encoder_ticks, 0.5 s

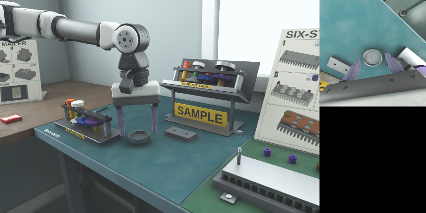R joints -45 96 98 127 90 80 62, 606 -115 36, 0 0 -100, -61 80 0, 70. Torso joints 632. Base. Camera 165 -443 269, 82 49 -30, 50 -87 -4
1533,3136,3164,3491,3073,2961,2749,70,632,0,0,2048

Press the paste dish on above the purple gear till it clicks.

1538,3123,3192,3487,3101,2946,2745,30,632,0,0,2048
